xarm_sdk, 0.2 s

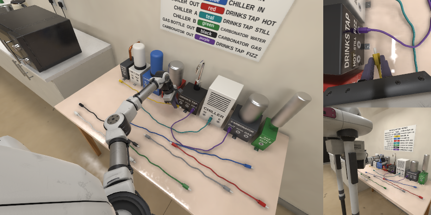R 866 213 88, 17 -40 -90, -97 -23 -8, 17. Base. Camera 267 -66 829, 54 35 -76, 57 -82 3
arm.set_servo_cartesian([865.6, 213.1, 88.2, -175.2, -25.2, -78.5])
arm.set_gripper_position(135)
base.move(0.0, 0.0, 0.0)

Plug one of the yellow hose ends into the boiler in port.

arm.set_servo_cartesian([860.9, 236.7, 104.9, -176.4, -25.8, -63.1])
arm.set_gripper_position(0)
